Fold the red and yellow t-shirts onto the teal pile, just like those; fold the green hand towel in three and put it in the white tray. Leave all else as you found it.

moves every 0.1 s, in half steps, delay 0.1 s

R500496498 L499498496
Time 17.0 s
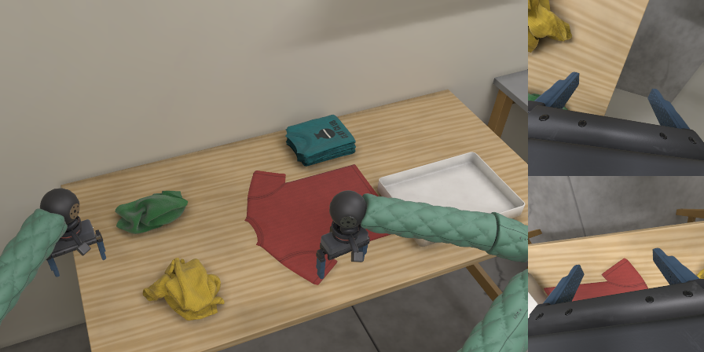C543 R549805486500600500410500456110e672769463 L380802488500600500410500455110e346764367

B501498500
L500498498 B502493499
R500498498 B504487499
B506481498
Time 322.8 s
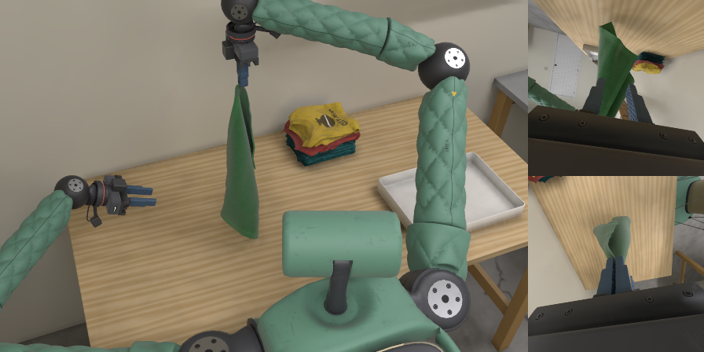C543 R487711558500600500537500407002e609691543 L423787535586540530467500594034e341769398

R504500499500482500500 L498512529500518500500e506508564
R504500499500480500500e486512509 L501514531500520500500
R503498497500480500500 L503514530500522502500e513516577
R503496495500480500500 L508514529500522502500e515522577
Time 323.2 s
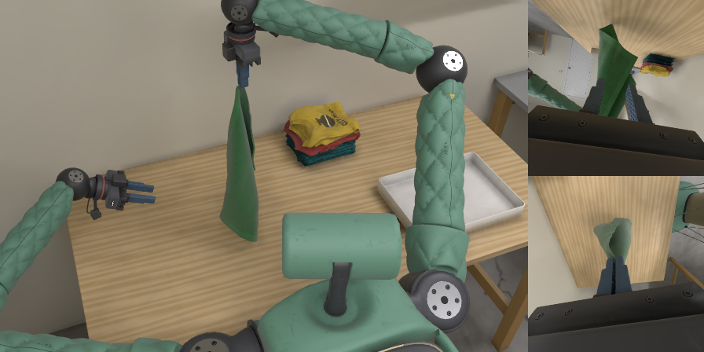C543 R487711558500600500549500413002e608692544 L423791542590540518480500598034e343770410

R503502495500480500500e488502501 L510520528500522500500e517524578
R504502499500480500500e492488492 L510514528500520500500
R503498497500480500500 L514516526500520500500
R503502497500480500500 L518520525500520502500
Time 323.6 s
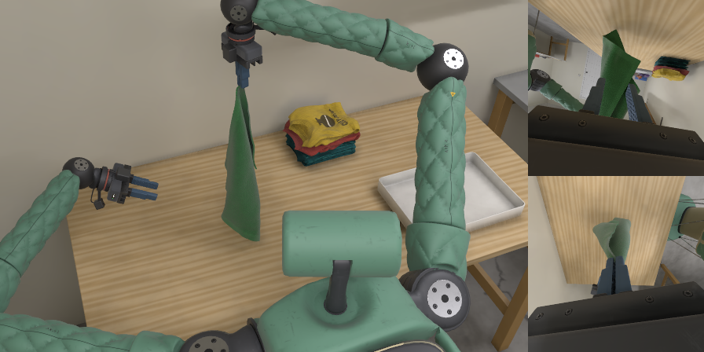C543 R487712558500600500561500421002e609691543 L424795548591540503496500600034e346773424

R504504499500480500500e488514511 L520520524500522502500
R504504499500480500500 L521520522500522500500
R503502497500480502500 L523520520500520500500
R503504495500478502500 L525522519500520500500
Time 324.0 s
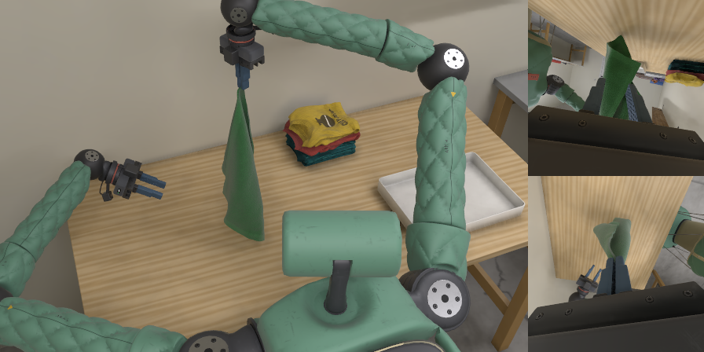C543 R487713558501600500572500431002e609692544 L428800553591540489512500599034e350776437

R503508497500478500500 L529522520500520500500e532514571
R504514499500478500500 L533522521500518502500e534514572
R503518497500480500500 L536522523500518502500e536512570
R503520497500480500500 L540524522500518500500
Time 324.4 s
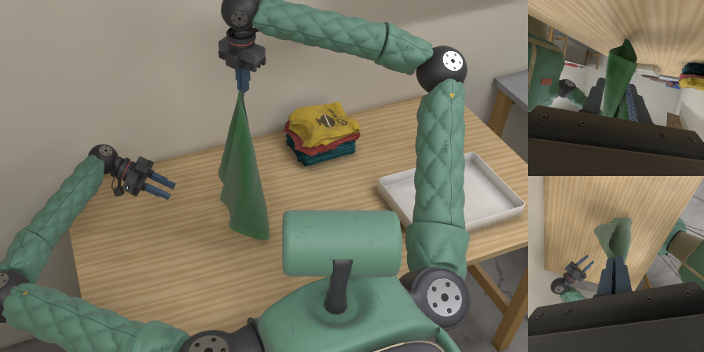C543 R487716558500600500582500443002e609696546 L434805558588541476526500596034e356778449

R502520498500480500500 L540524522500516500500
R502520500498482500500e491522514 L539522518500514500500
R503516497500486500500 L532518515500512502500
R505510497500490500500 L525512511500510502500
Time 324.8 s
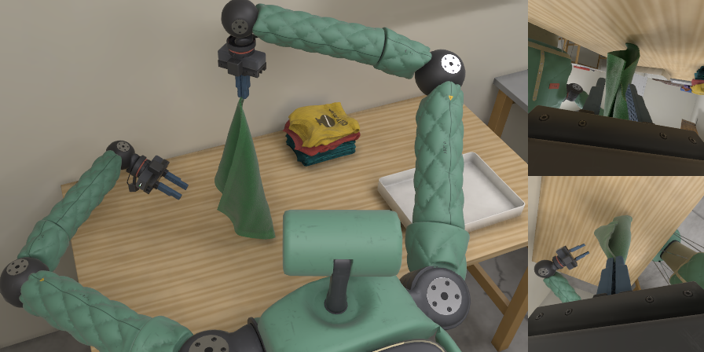C543 R487721558500600499589499455002e609698548 L441811563585540466537500593034e362781460

R503506497500492500500 L520508506500506500500
R503502497 L511502502500502500500
hold
hold
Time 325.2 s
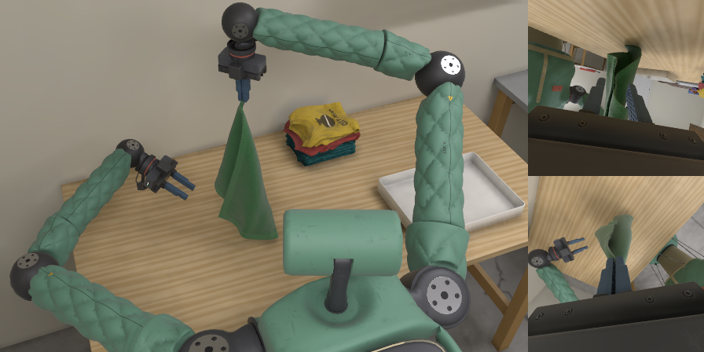C543 R487723558501600500591499459002e609699548 L444813564583541462541500591034e364782462

hold
hold
L504498499
hold
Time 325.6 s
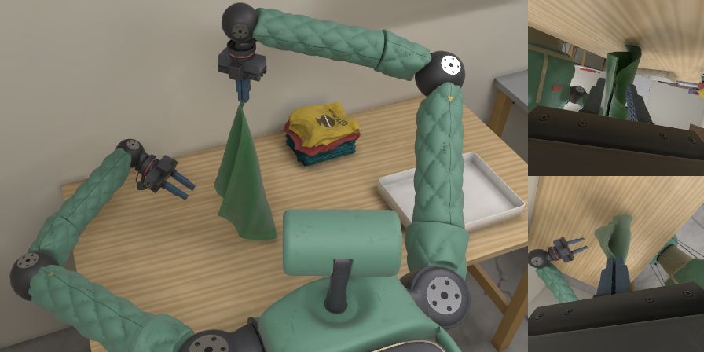C543 R487723558501600500591499459002e609699548 L444813564583541463541500591034e364782462

hold
hold
hold
hold
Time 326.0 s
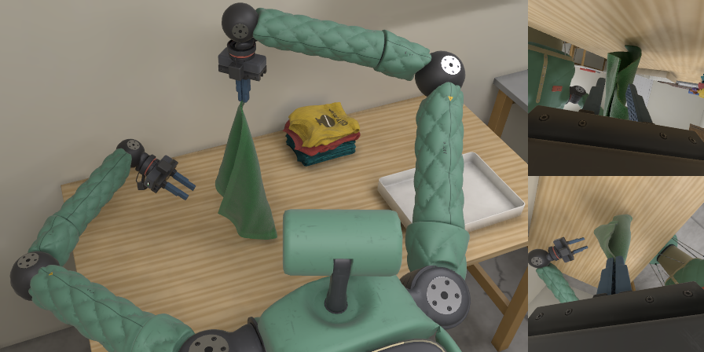C543 R487723558501600500591499459002e609699548 L444813564583541463541500591034e364782462

hold
hold
hold
hold
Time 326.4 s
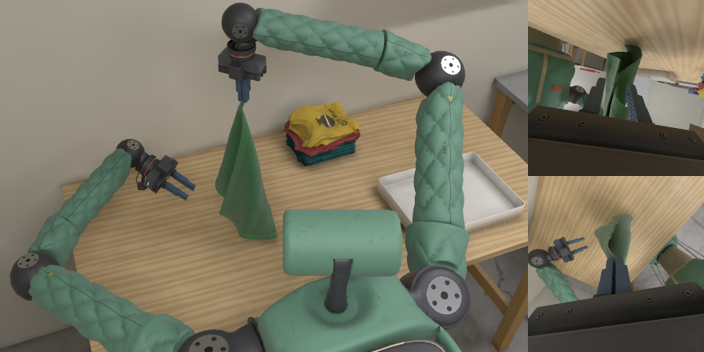C543 R487723558501600500591499459002e609699548 L444813564583541463541500591034e364782462

hold
hold
hold
L511502494
L520508489
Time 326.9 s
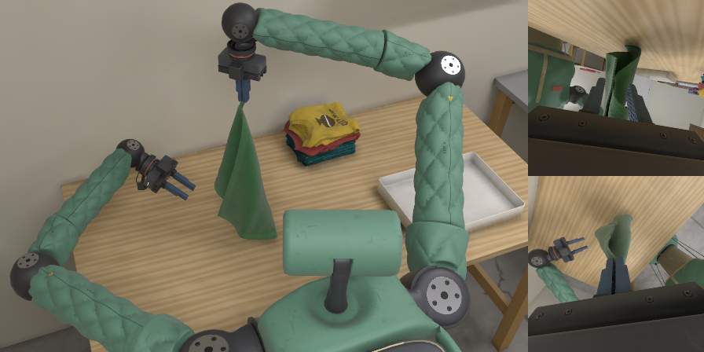C543 R487723558501600500591499459002e609699548 L444813564583541463541500591034e364782462

L533514483e508510510
L540518479
L542520478
L542522478
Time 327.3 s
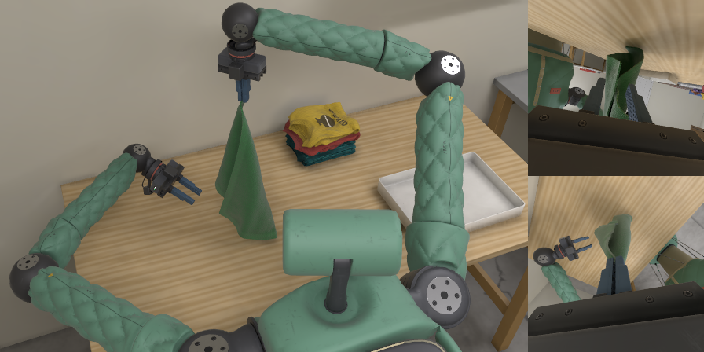C543 R487723558501600500591499459002e609699548 L451817560583541462541500591034e364784461

L545520480
L545520480e511516512
L546520478e511514514
L545518480e511516512
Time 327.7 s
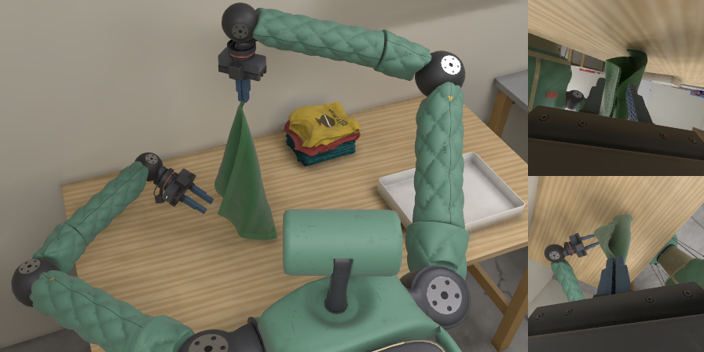C543 R487723558501600500591499459002e609700548 L460822556583541462541500591034e364786461

L543516480
L537514484
L528510488
L521506491
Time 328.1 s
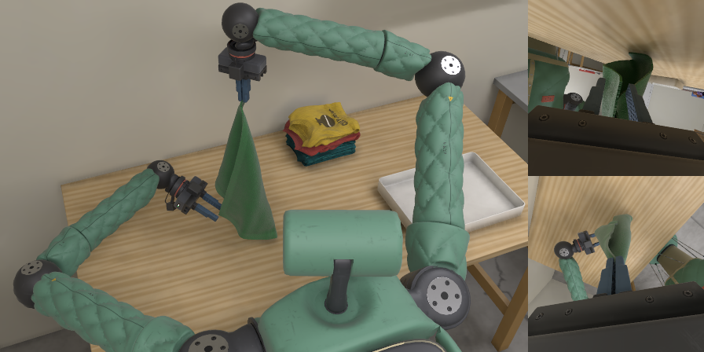C543 R487723558501600500591499459002e609700548 L468826553583541463541500591034e365789461

L511502494
hold
hold
hold
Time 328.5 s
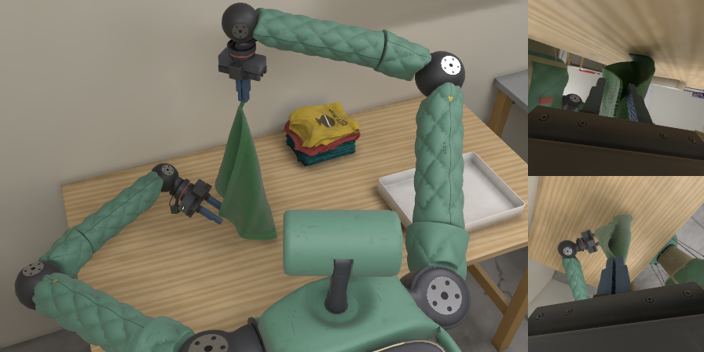C543 R487723558501600500591499459002e609700548 L470827552583541463541500591034e365790461

L502496500500500500466
hold
hold
hold
hold
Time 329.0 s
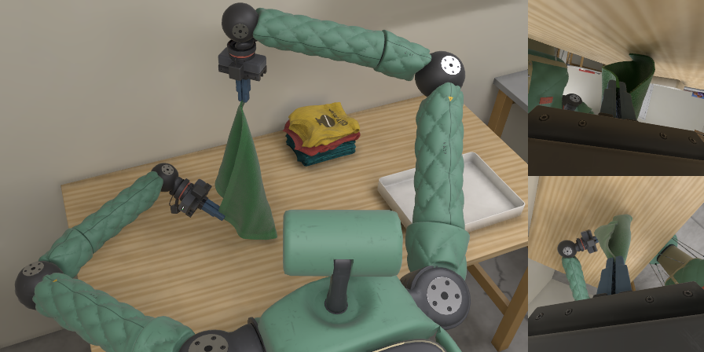C543 R487723558501600500591499459002e609700548 L470827552583541463541500591003e365790461

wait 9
R506496501500502502500 L497492497500498502500
R513494503 L491486496501498504500
R518492506498504502500 L487480495501496506500
R518490506498506502500 L487478495500494508500e496480501
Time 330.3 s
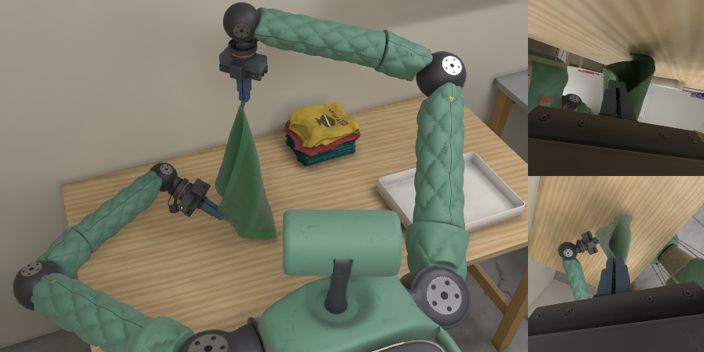C543 R489723559500600500591500458002e611700548 L468825552583542464540501592003e364788460

R518492508498506502500 L483476496500494508500
R519492510498506500500 L481474498500494510500
R521492514498508500500 L479472498500494510500
R522492516498508502500 L475468499500492510500
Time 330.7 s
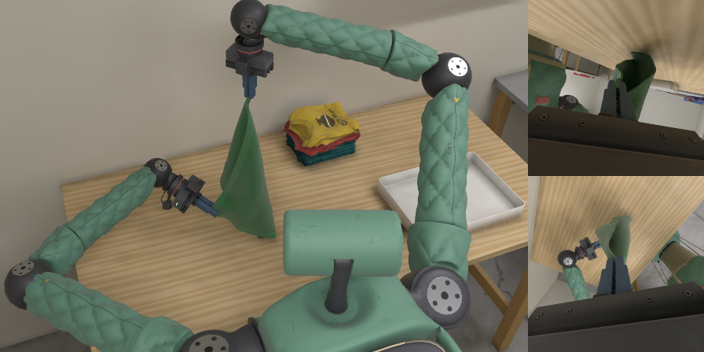C543 R492721561499600498588500453002e614701548 L464821551582548467536503593003e361782457

R522494518498508502500e511508502 L473466500501492512500
R522494518498508502500 L475466499501492512500
R523494520498510502500 L473462500501492512500e492466493
R523496522498510502500 L470462503501490512500
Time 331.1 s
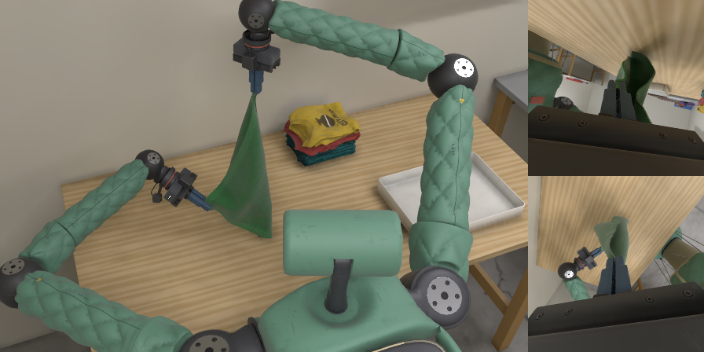C543 R496721565497600497585501448002e618701547 L458814551579555472530505595003e358775453

R524496523497512503500 L471458506501490514500
R522498526497512505500 L471460506499490515500
R522502528497512505500 L469458507499490515500
R521504528498512502500 L469456507501488516500e497466497
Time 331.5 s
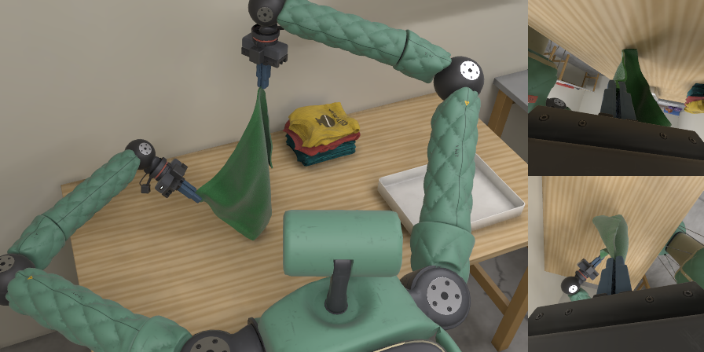C543 R501721572494600495580502440002e622704547 L450805553574563479521508597003e356767450

R521504528498512502500 L467456509501488516500e498462502
R519506529498512502500 L468456511501490516500e504464507
R517510533497512505500 L468458513500490516500e503470505
R517512533497512505500 L469456515500488516500e506466509
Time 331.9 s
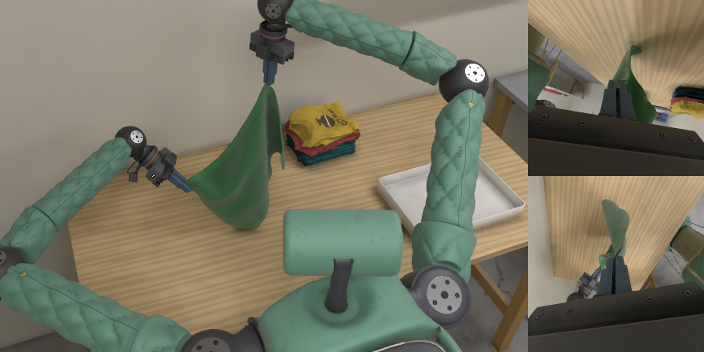C543 R504723577492600494575502434002e625706548 L444797555569571484513509599003e354759448

R517514533497512505500e502518508 L467458516501488516500
R516518533498514502500 L467460516501488516500
R512516534498514502500 L469458517501488516500
R512524536497512503500 L469462519500488518500
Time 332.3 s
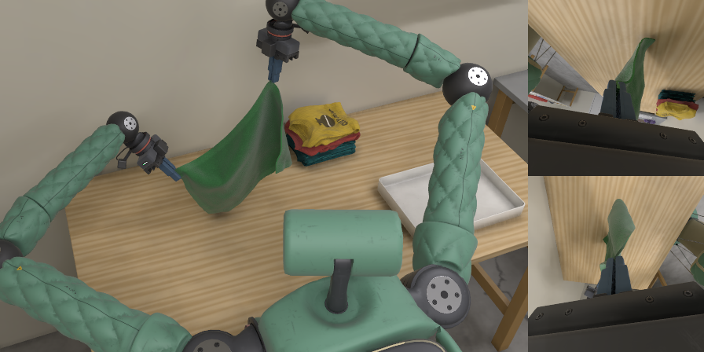C543 R507726585489599493568503427002e628709548 L436789559561578490503510599003e355751447

R512526536497512505500 L470464521500488518500
R512526538497514505500 L470464523501488516500
R510528537499514504500e490522512 L472464522501488516500
R507530533498512502500e488520511 L472466522501488516500
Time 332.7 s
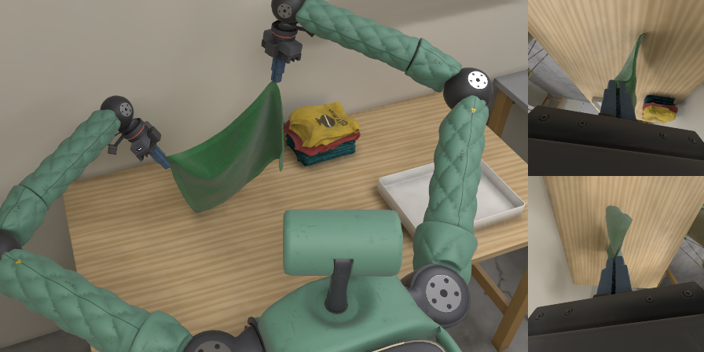C543 R509734595485599492560503420002e630713550 L429781565551586496492509599003e356744448

R505530534498512502500e487522513 L474468520501490516500
R504532536497512505500e485526516 L474470522501490516500
R504534536497512505500e485526516 L473470524501488514500
R503538534498512502500e483528516 L477474524499488515500
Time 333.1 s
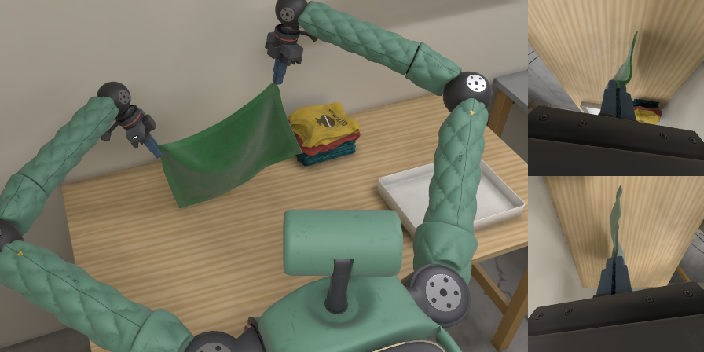C543 R510740602482598491554502416002e630717551 L423776569542591500485507599003e358738450

R501534533498510502500e481524514 L478474523501490514500
R501534531498510502500 L480474523501490514500
R498534529498510502500 L478474523501490514500e523478530
R498532527498510502500 L482476522501492512500e523478532
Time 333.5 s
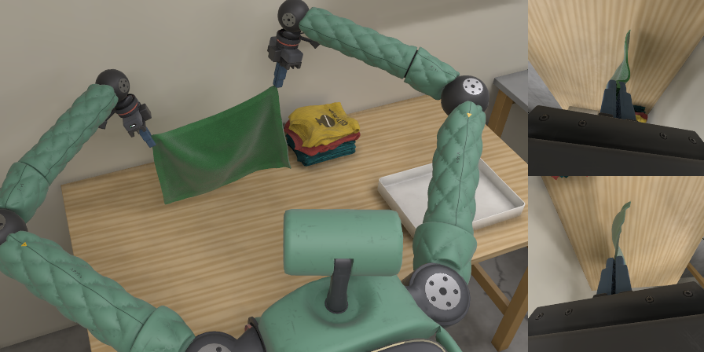C543 R510748609480598491547501412002e629721553 L418771575533594503476505597003e361732453

R498532529498510502500 L484476522501492512500
R498530527499508504500 L484478520501492512500
R497530523498508502500 L486482519500492510500
R496526521498508502500 L488482519502492510500
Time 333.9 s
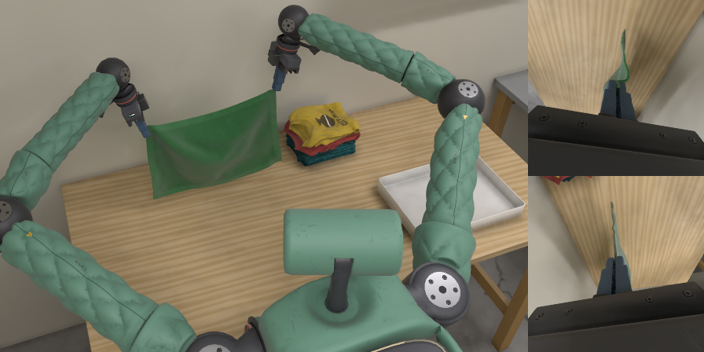C543 R509756615477597491541501409002e628725554 L415767580524597504471503596003e364728456

R496522517498506502500 L491482514502494510500
R498522517498506502500 L491482514502494508500
R497516515500506502500 L492486512499494506500
R498514511500506500500e475510509 L494490510499496506500
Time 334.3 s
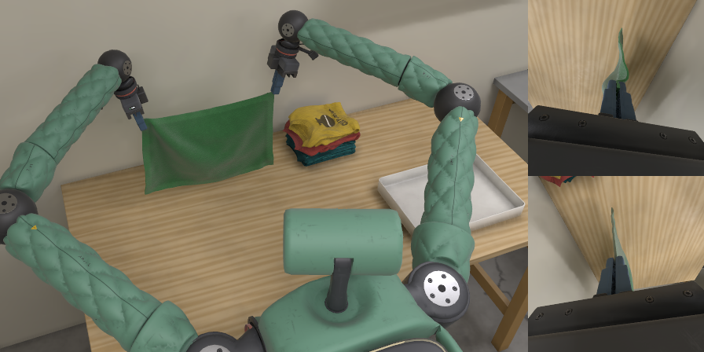C543 R508761620476597491537500407002e627728556 L412764584518598506466501594003e367725459

R499508504e477506507 L497492505501498504500
R500500500
hold
hold
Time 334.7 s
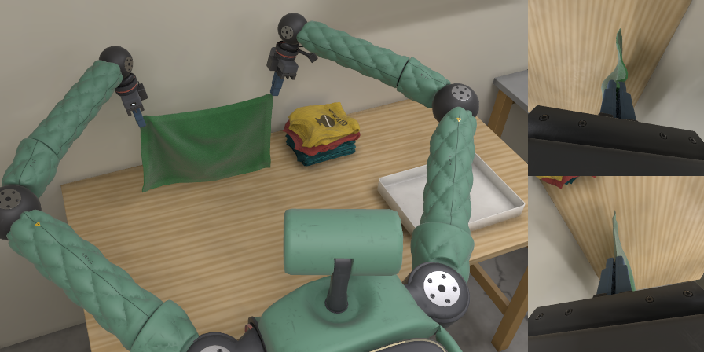C543 R508763621476597491535500406002e626728556 L412763585516599506465500594003e368725460

hold
hold
R500496498
L500498498
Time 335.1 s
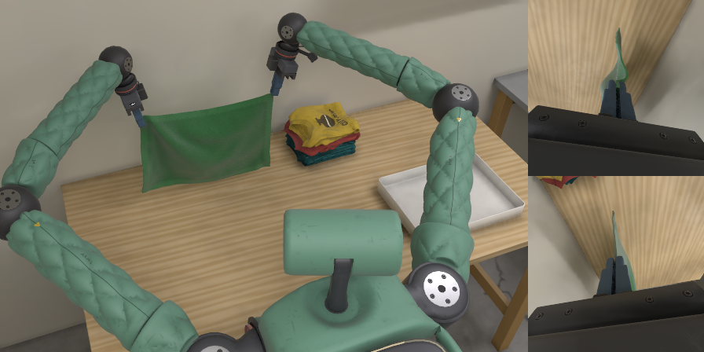C543 R508763621476597491535500406002e626728556 L412763585516599506465500594003e368725460

hold
R500498498
hold
hold
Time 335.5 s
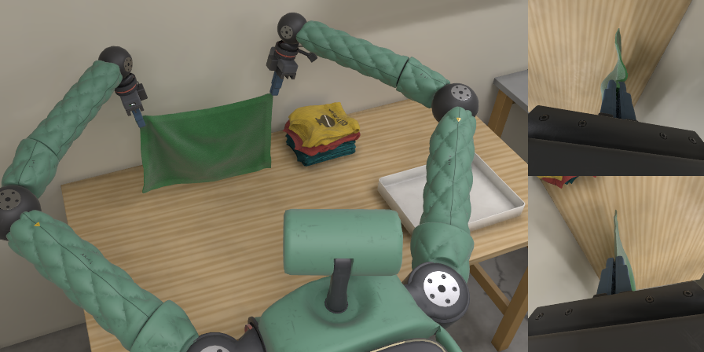C543 R507763621476597491535500406002e626728556 L411763585516599506465500594003e367725460

hold
hold
hold
hold
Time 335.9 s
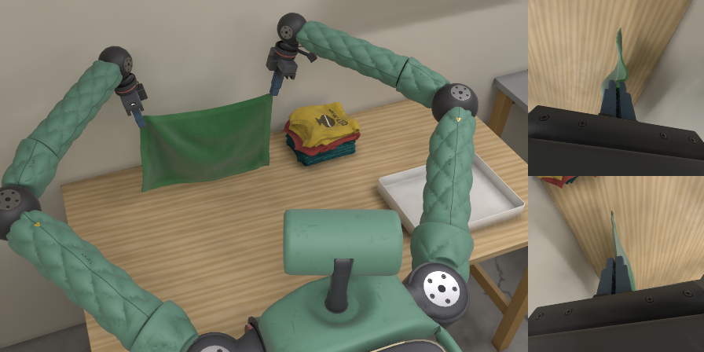C543 R507763621476597491535500406002e626728556 L411763585516599506465500594003e367725460

hold
hold
hold
hold
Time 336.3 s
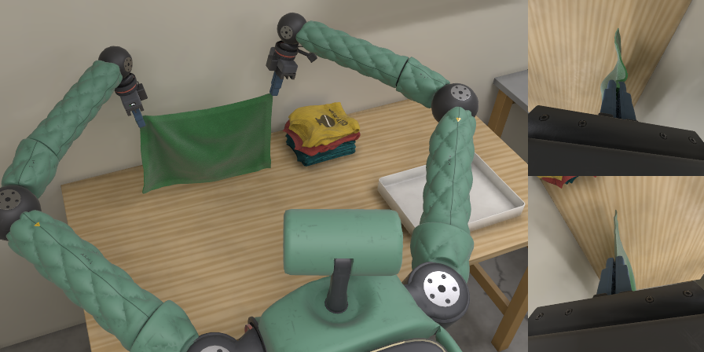C543 R507763621476597491535500406002e626728556 L411763585516599506465500594003e367725460

hold
hold
hold
hold
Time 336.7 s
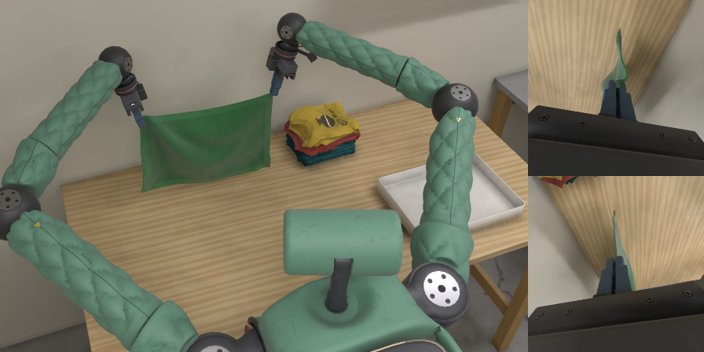C543 R507763621476597491535500406002e626728556 L411763585516599506465500594003e367725460

hold
hold
R503508495 L499512496e507506515
R505520495502500500500 L497528495502500500500
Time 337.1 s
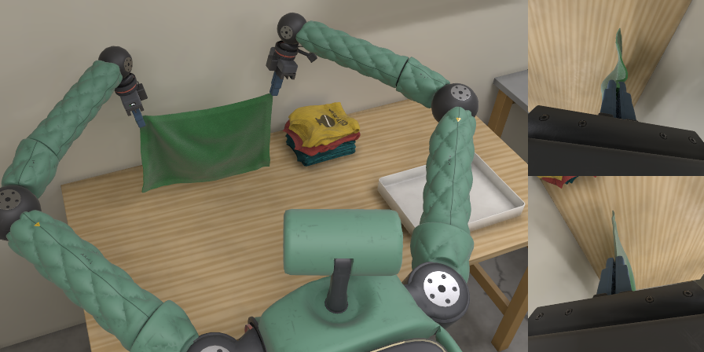C543 R507763621476597491535500406002e626728556 L411764585516599506465500594003e367725459

R509534494504500501500 L496544493504498501500
R510540492506500501500 L497552488506498501500
R511544483508500500500 L504554481507500503500
R513542475508500500500e514518499 L507548474509500502500e486524491
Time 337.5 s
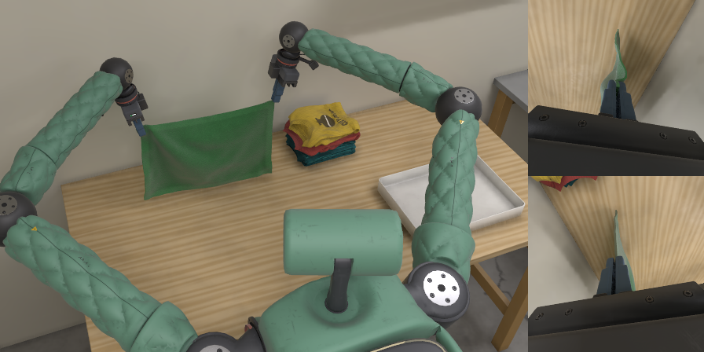C543 R509772620476597494535503406002e631732555 L411774583515598509464497593003e364730456

R517544464508500500500 L511546465509500502500
R517538457511500502500 L514542460509500502500
R517540457511500502500 L516542460509500504500
R516542460509500502500 L516542462509500504500
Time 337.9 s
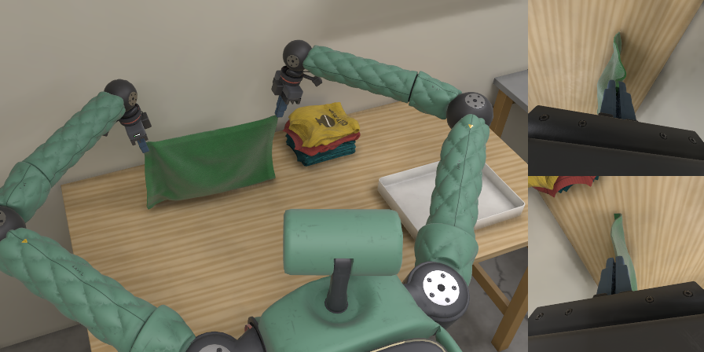C543 R512781613475597502535511407002e640735553 L413784576513598515465490593003e358733448

R514544460509500502500e523520495 L514542462509500504500
R516540460509500502500e525516492 L514540462509500504500
R515536458509500502500 L516536460509500504500
R518538459511502502500 L514536460509500504500e490514484
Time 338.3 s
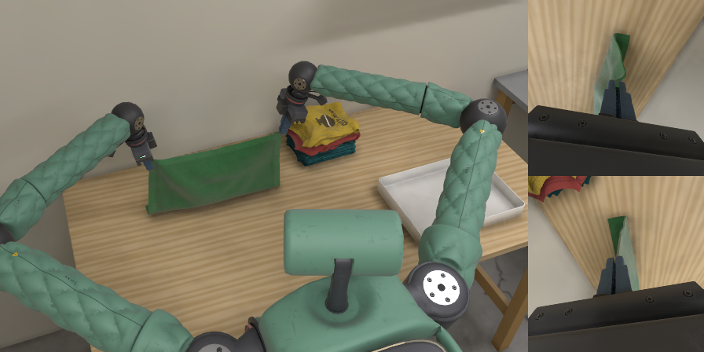C543 R515790605474596508535517408002e648738550 L416793569510597522465483592003e354737441

R516538460511500504500 L516536460509500504500
R516538460509500504500 L516536460510500506500
R515540458509500502500 L516538460510500506500
R515538458509500502500 L514538462507500505500
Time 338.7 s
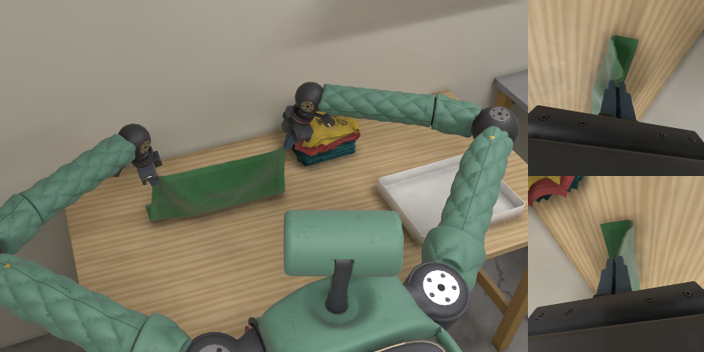C543 R519800595472595516534525409002e655742547 L420803559506595530466474590003e351740435

R515540458509500502500e521514491 L514538460507500505500
R518538459509500502500 L516536460509498504500
R515536458511500502500 L516534460509498504500
R517538455511500502500 L516536460509500504500e493516487
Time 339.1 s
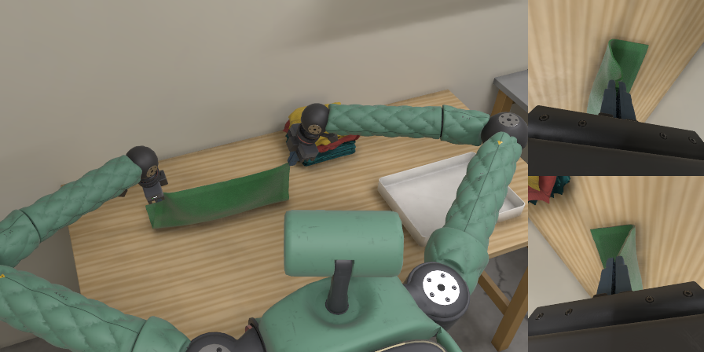C543 R522808587470593521534531411002e661745544 L422810552503594534466469589003e348744429

R517538457509500504500 L516538460509500504500e493512485
R516538460509500504500 L516536460509500504500e493520487
R517540457509500502500 L515538458509500504500e493524485
R515536458509502502500 L514536460507500505500
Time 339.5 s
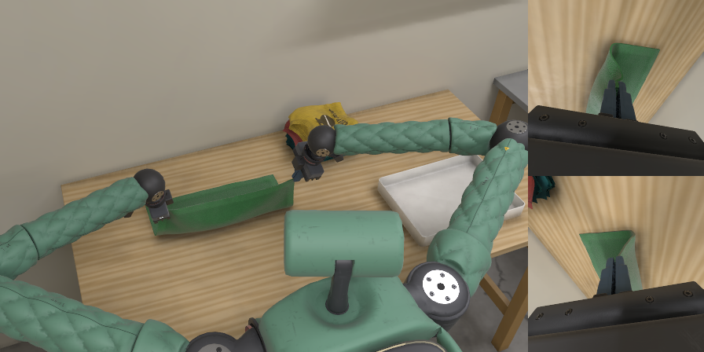C543 R525817579468591528533538414002e666749541 L426819544500591541467462586003e346747424

R515538458509502502500 L516536460509500504500
R515538458511500502500 L518534459509500502500
R517538457511500502500 L515536458509500502500
R517538455509500502500 L515536458509500504500
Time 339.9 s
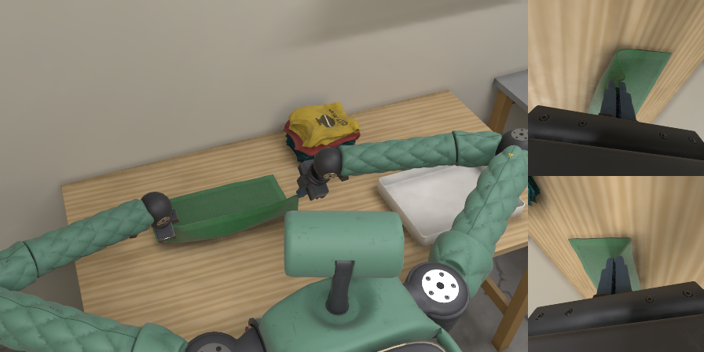C543 R528825570467588535532545416002e670755539 L429827535498589546468456584003e345752420

R517538455509500502500 L517536457509500504500
R517536455509500502500e507524494 L517534457509500502500
R515534458507502503500e507520496 L515532458507500503500e495524489
R515534458507500503500 L517532455507500503500e499518494
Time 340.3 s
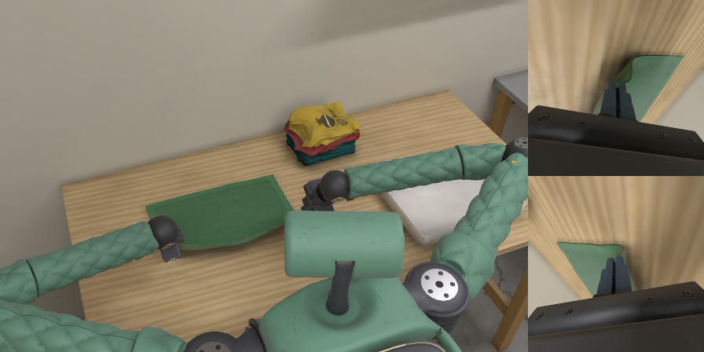C543 R532834561466585540531550419002e674760536 L432835527496586552469450581003e344758415

R515530458507500503500 L515528458507500503500
R516528462 L514526462
R512518471502500502500 L510516471502500502500
R508512480502500502500 L508510482502500502500
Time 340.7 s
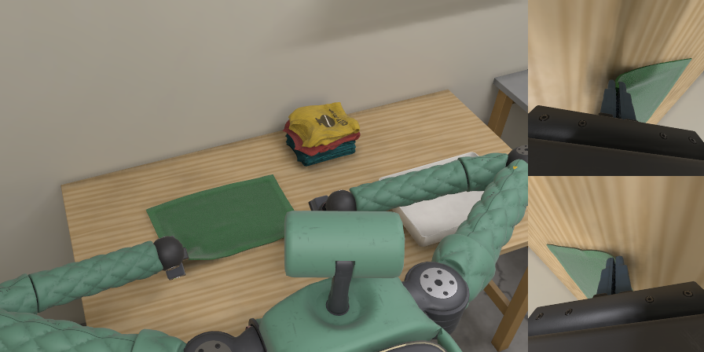C543 R535840553465583543530554421002e676764534 L435841518495584555470447579003e343761413

L506506490
L503502495
hold
hold
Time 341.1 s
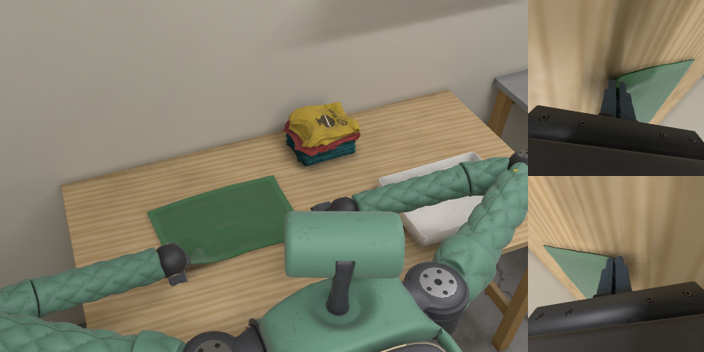C543 R535842551464583544529554421002e677765534 L436843517494583555470446579003e343762413

R502498498 L499496494
R502500498 L496496493
L494498491
R500500498 L494498491
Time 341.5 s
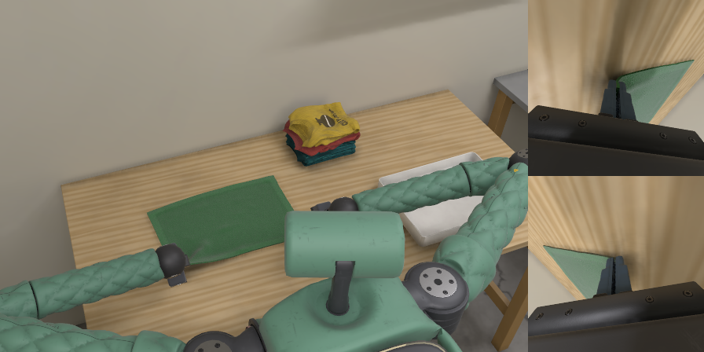C543 R535842551464583544529554421002e677765534 L435842516494583555470446579003e343762411

hold
R500498500502500500500
hold
hold
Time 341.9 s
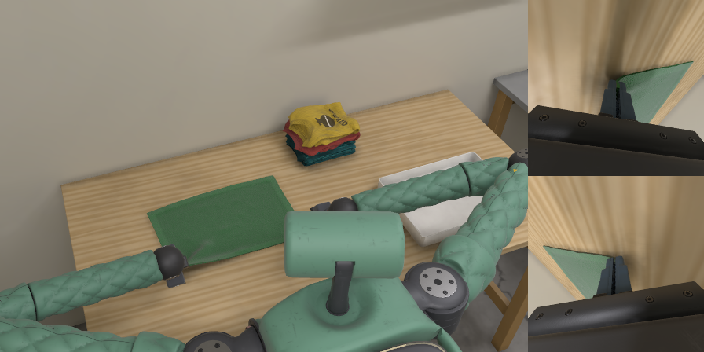C543 R535842551465582544529555422002e677765534 L434843515494583555470446579003e342762410

R502496498500500500526 L500496498502500500525
R502496498498500500500
R501494496 L501494496
R501494494 L505492493
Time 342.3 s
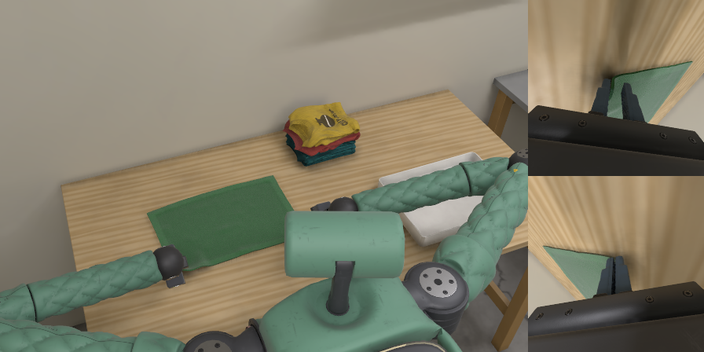C543 R535842551464583543529554421023e677765534 L434842515494583556470445578028e342762409

R504492491 L505492487
R506492489 L506492482
R507492484 L508492480
R506490482 L509490477
